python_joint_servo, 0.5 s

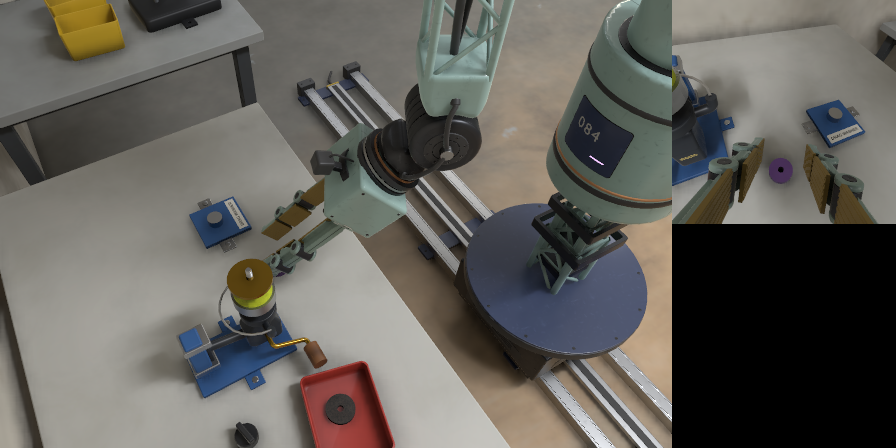R joints -6 48 133 -145 41 0, 774 -43 865, 57 -31 -76, -48 -88 0, 56. Torso joints 158. Camera 924 438 1582, -28 -53 -80, -88 47 0
arm.servo_j([-0.111, 0.830, 2.314, -2.538, 0.712, 0.005])
arm.gripper.move(0.056)
torso.move(0.158)

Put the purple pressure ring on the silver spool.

arm.servo_j([-0.111, 0.890, 2.303, -2.568, 0.754, 0.044])
